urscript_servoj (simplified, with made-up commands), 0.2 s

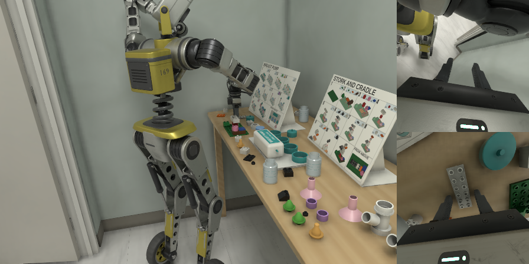R joints 57 4 -74 57 -124 83 97, 495 -14 14, 0 0 -100, -72 -69 0, 52. L joints 159 27 -136 138 -25 87 -116, 157 203 352, -49 38 -78, 9 92 39, 46. Torso joints 455. Base. Camera -826 -945 552, 68 64 -36, 66 -75 -9
right: servoj([0.9964, 0.0696, -1.2923, 0.9986, -2.1714, 1.4405, 1.6971])
right: rq_move(134)
left: servoj([2.7730, 0.4629, -2.3715, 2.4123, -0.4291, 1.5221, -2.0296])
left: rq_move(149)
set_torso([0.455])
set_base([0.000, 0.000, 0.0000])

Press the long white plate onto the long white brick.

right: rq_move(227)
set_base([0.000, 0.000, 0.0002])
